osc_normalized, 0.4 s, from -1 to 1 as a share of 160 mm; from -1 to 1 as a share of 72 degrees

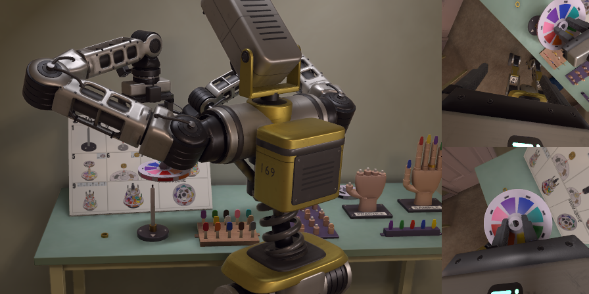R 418 48 218, 31 39 -87, 78 -62 0, 27. L 296 171 365, 0 0 -100, 0 -100 0, 110. Base. Camera -931 851 774, 76 -57 -31, -59 -81 3

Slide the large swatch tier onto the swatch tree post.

[0.028, 0.191, -0.116, 0.003, -0.003, -0.006, 0.62, 0.000, 0.000, 0.000, 0.000, 0.000, 0.000, -1.00, 0.000, 0.000, 0.000]
